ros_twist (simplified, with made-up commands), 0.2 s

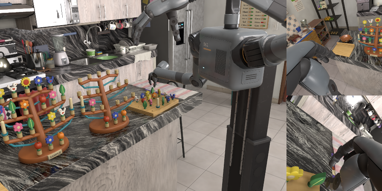R 80 -824 115, -7 -24 -97, 15 -96 22, 12, tips 17 26 124, 25 67 125, 6 44 74, -13 40 67. L 531 278 641, -2 -34 -94, -96 26 -7, 96, tips 17 13 122, 29 -106 123, 6 -107 125, -18 -107 121. Base. Camera 836 969 743, -33 -88 -35, -93 36 -3

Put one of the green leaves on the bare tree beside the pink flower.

right_twist: {linear: {x: 0.005, y: -0.007, z: -0.028}, angular: {x: -0.03, y: -0.03, z: 0.00}}
right_gripper: {position: 0.013}
right_thumb: {thumb_x: 0.000, thumb_y: 0.000, thumb_z: 0.000}
right_index: {index_x: 0.000, index_y: 0.000, index_z: 0.000}
right_middle: {middle_x: 0.000, middle_y: 0.000, middle_z: 0.000}
right_ring: {ring_x: 0.000, ring_y: 0.000, ring_z: 0.000}
left_twist: {linear: {x: 0.000, y: 0.000, z: 0.000}, angular: {x: 0.00, y: 0.00, z: 0.00}}
left_gripper: {position: 0.096}
left_thumb: {thumb_x: 0.000, thumb_y: 0.000, thumb_z: 0.000}
left_index: {index_x: 0.000, index_y: 0.000, index_z: 0.000}
left_middle: {middle_x: 0.000, middle_y: 0.000, middle_z: 0.000}
left_ring: {ring_x: 0.000, ring_y: 0.000, ring_z: 0.000}
cmd_vel: {linear: {x: 0.000, y: 0.000}, angular: {z: 0.00}}
